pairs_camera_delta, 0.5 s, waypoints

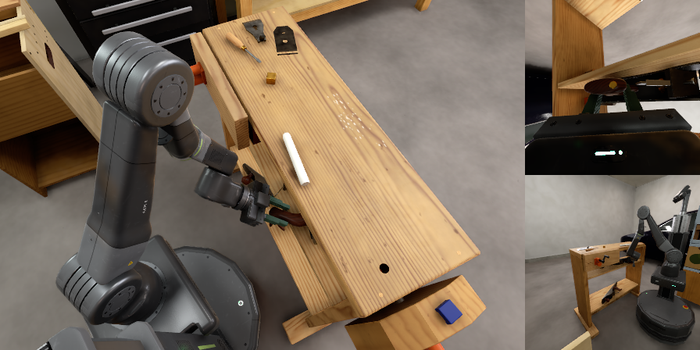R 60 112 850, 83 38 40, 17 -87 47, 39. Camera 1456, -1 -47 -88

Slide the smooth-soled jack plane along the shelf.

position x=-50 y=+41 z=-23 rotation rx=+0.0 ry=+17.0 rz=+29.9 grip=-10
